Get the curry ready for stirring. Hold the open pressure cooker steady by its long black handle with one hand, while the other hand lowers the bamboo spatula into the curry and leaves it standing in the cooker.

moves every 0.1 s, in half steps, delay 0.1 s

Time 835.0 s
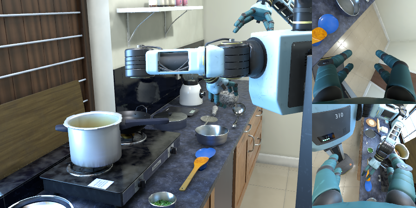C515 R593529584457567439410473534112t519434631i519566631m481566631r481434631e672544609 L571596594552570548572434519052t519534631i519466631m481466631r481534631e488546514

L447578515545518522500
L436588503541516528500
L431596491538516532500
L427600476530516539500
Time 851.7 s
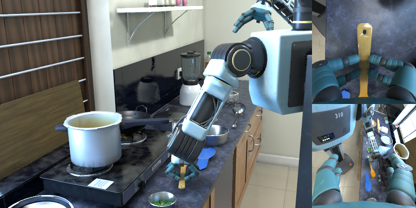C515 R593529584457567439410473534112t519434631i519566631m481566631r481434631e672544609 L523669560500600500401500511014t519516608i519485608m481485608r481516608e520601485

Rt500512500i500488500m500488500r500512500 L476456467502518502500r500497498
Rt500511500i500489500m500489500r500511500 L459430448502530504500m500503499
Rt500511500i500489500m500489500r500511500 L449414434502538504500
Rt500511500i500489500m500489500r500511500 L442402425502542504500
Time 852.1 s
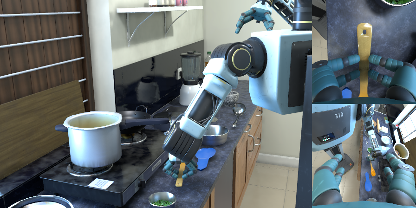C515 R593529584457567439410473534095t519445631i519556632m481556632r481444632e672544609 L520664556499600501402499518014t519516608i519485608m481485608r481516608e517597480

Rt500511500i500489500m500489500r500511500 L438394421502546504500e436390421
Rt500511500i500490500m500490500r500510500 L436390419500548504500e444380421
Rt500509500i500490500m500490500r500510500 L436386423500550506500m500503498e464384422
Rt500504500i500496500m500496500r500504500 L436384427498550506500e492410424
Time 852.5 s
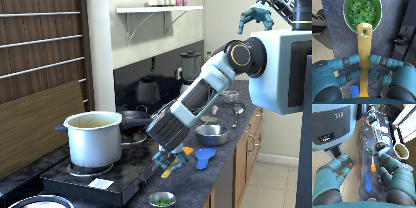C515 R593529584457567439410473534070t519458631i519544632m481544632r481456632e672544609 L510649545497600503408496540014t519516608i519485608m481485608r481516608e507581467

Rt500503500i500496500m500496500r500504500 L435382431498550508500e519440429
Ri500497499m500497499r500503499 L431380435496548510500e539480440
R500502498500502500500t500509498i500487498m500487498r500513498 L425380442497544512500e538492454
R478516495498508500500t500504499i500495499m500495499r500505499 L419378450495542516500e525494473
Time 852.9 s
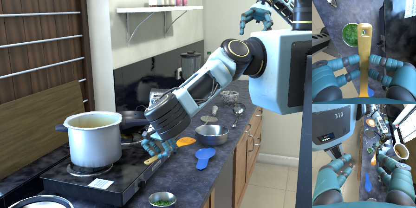C515 R593529584457567439410473534059t519463631i519538631m481538631r481462631e672544609 L500631534495600505422493562014t519516608i519485608m481485608r481516608e508571456

R452532492498518500500t500498500i500501500m500501500r500499500 L416378460493540516500
R421552488496526498500 L415376472491538520500
R401566485494534498500 L411376486489536523500
R387574484492538498500t500499500 L410376500487532525500
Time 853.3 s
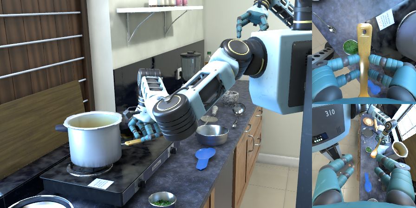C515 R587533583454567442412474540053t519465631i519535631m481535631r481465631e671545609 L487612528488599504439489578014t519516608i519485608m481485608r481516608e511570452

R381580482492542498500 L409378515487528527500
R379582482490544498500 L411380530487524529500t500499500
R379584480490544500500 L412384542487520531500
R379584480490546500500 L415390556488514533500
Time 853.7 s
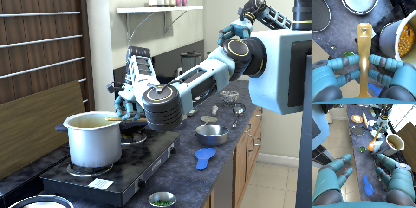C515 R568545581444565449422478558056t519464631i519536631m481536631r481464631e664549609 L472594529475597501454487588014t519516608i519485608m481485608r481516608e503564458

R381586480490546500500 L415394566488512535500m500503497
R381588482490548500500 L418398576488508537500
R383590482490548500500 L418402582488506537500
R385592482490548500500 L418404586488506539500m500503498
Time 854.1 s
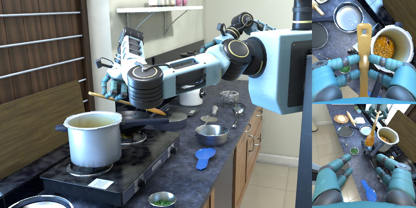C515 R549558579434564460438483576056t519464631i519536631m481536631r481464631e655553608 L458578539460591497463487592014t519516608i519485608m481485608r481516608e493551469

R387596482490548498500 L420406588488506539500
R391598483488550499500 L420406588488506539500
R395600483486552499500 L420408586488506539500
R401602485486550501500 L414410584488508539500
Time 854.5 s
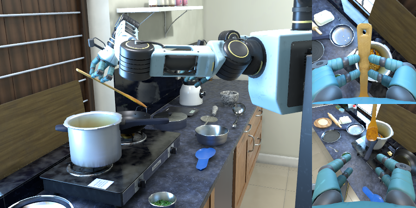C515 R530573577427563474458489590056t519464631i519536631m481536631r481464631e644557605 L445564552443582492468487594014t519516608i519485608m481485608r481516608e488536483

R405604485486548501500 L406418579486512541500
R411602486490542500500 L395436567484520539500
R417598488492534500500 L388454554482526539500
R425590490494526502500 L388474536482530535500
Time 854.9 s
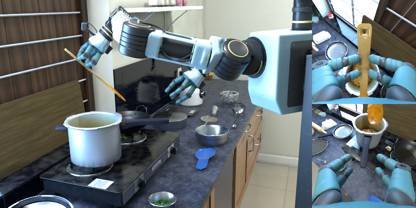C515 R514589576423562488482497598056t519464631i519536631m481536631r481464631e632562598 L430551565428569489475489596014t519516608i519485608m481485608r481516608e489525497

R435580491496518502500 L395492519483532531500
R446570493 L406500509485532525500
R458558494 L420506504485530521500
R474538495 L446504501
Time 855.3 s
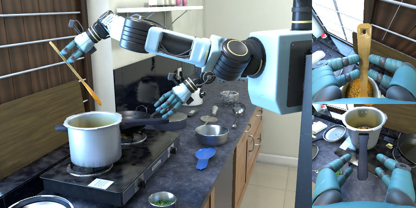C515 R503602575422562494493500600056t519464631i519536631m481536631r481464631e623567589 L413548571417556495492496600014t519516608i519485608m481485608r481516608e489523502

L472502499494512510500
hold
hold
L502498496
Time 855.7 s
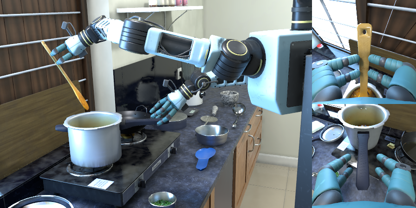C515 R499607575421561495494500600056t519464631i519536631m481536631r481464631e619568585 L405549571414550500500500600014t519516608i519485608m481485608r481516608e489524503

Li500501500
hold
hold
hold
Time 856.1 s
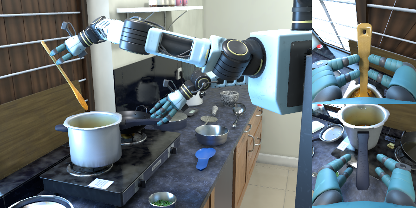C515 R499607574421561495494500600056t519464631i519536631m481536631r481464631e619568585 L405549571413550501501500600014t519516608i519485608m481485608r481516608e489524502

R506498498 L506498498
hold
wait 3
R510496496t500505500i500495500m500495500r500505500
R514496493
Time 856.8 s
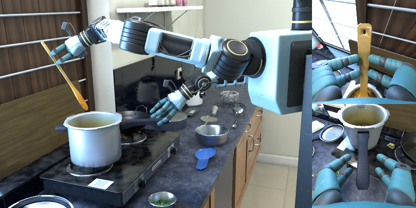C515 R499607574421561495494500600056t519464631i519536631m481536631r481464631e619568585 L405549571413550501501500600014t519516608i519485608m481485608r481516608e489524502

Rt500505500i500495500m500495500r500505500
Rt500505500i500495500m500495500r500505500
R506498498t500505500i500495500m500495500r500505500
Rt500505500i500495500m500495500r500505500
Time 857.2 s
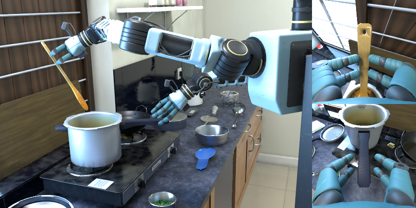C515 R500607574421561495494500600045t519470631i519531631m481531631r481469631e620568586 L405549571413550501501500600014t519516608i519485608m481485608r481516608e489524502

Rt500505500i500495500m500495500r500505500
Rt500505500i500495500m500495500r500505500
Rt500505500i500495500m500495500r500505500
Rt500505500i500495500m500495500r500505500
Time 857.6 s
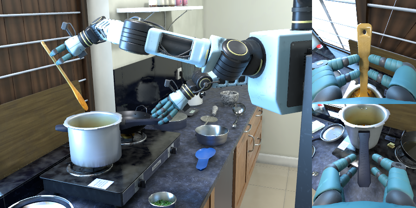C515 R500607574421561495494500600033t519476631i519525631m481525631r481475631e620568586 L405549571413550501501500600014t519516608i519485608m481485608r481516608e489524502

Rt500505500i500495500m500495500r500505500
Rt500505500i500495500m500501500r500501500
Rt500505500i500495500m500501500r500499500
Rt500505500i500495500
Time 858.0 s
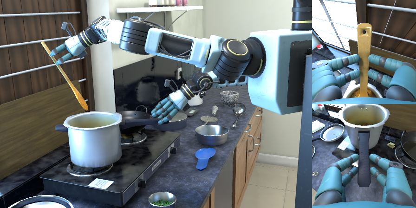C515 R501607574421561495494500600021t519482631i519519631m481523631r481478631e620568586 L405549571413550501501500600014t519516608i519485608m481485608r481516608e489524502

Rt500505500i500495500
Rt500505500i500495500
Rt500505500i500495500r500501500
Rt500505500i500495500
